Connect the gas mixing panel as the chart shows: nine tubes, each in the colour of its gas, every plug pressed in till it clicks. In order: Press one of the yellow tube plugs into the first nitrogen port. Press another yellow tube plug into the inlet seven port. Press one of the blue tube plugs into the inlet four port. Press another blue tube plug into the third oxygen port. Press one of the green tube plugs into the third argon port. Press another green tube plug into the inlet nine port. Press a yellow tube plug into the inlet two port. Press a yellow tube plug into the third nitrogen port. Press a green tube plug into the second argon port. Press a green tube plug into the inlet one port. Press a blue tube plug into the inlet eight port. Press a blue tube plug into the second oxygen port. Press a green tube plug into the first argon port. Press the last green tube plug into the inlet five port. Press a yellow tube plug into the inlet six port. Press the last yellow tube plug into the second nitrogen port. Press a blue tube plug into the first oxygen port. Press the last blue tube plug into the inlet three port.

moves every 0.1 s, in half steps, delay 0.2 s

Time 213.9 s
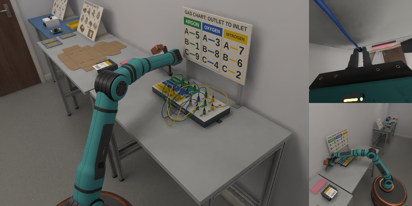C535 R490701646458558570414500449013

R393418552504494502500
R387426555
R383436559502494502500
R379444559502494502500
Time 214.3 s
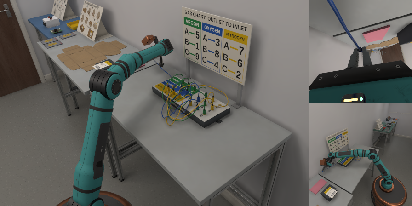C535 R475688654456557569415500447013

R377450559502494502500
R377452559504494502500
R375454561504494502500
R375458561502494502500
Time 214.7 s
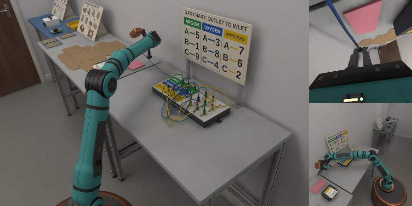C535 R455678665454557568417500444013

R375460563502494502500
R375462561502494502500
R373460561504494502500
R373462561504494502500
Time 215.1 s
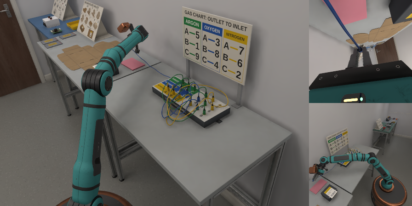C535 R435672676451556567419500441013

R373460561504494502500
R375462559502494502500
R383464557502494502500
R393468550502494502500
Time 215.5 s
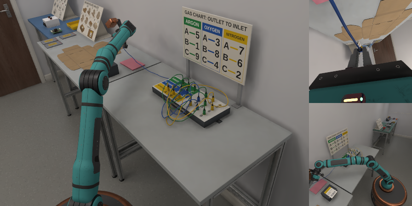C535 R414666687449555566421500439013

R416472539
R439478527502496502500
R465486514502498502500
hold
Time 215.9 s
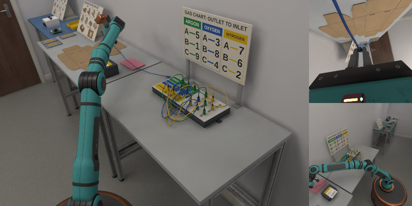C535 R396661696446554565423500436013

hold
hold
hold
hold
